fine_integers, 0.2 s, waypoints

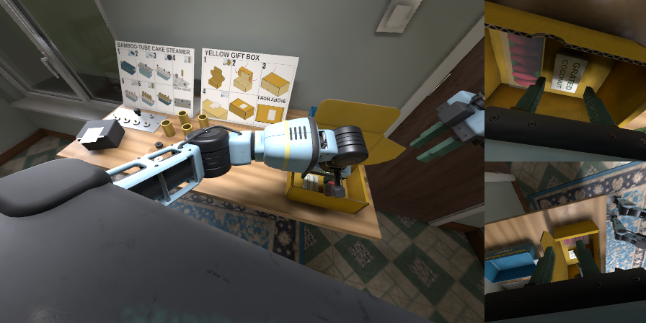R 563 -278 224, -2 15 -99, -99 -11 0, 36. L 525 -89 49, 24 3 -97, -11 99 0, 63. Base. Camera 155 28 514, 58 23 -78, 37 -93 0
56316,-27759,22402,-22657,20185,1743,3619,52548,-8925,4877,-1621,28925,177,6311,0,0,0

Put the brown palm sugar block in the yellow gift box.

56290,-27781,22417,-22649,20189,1743,3619,52480,-8962,8661,-1615,28945,169,6311,-7,-17,-1
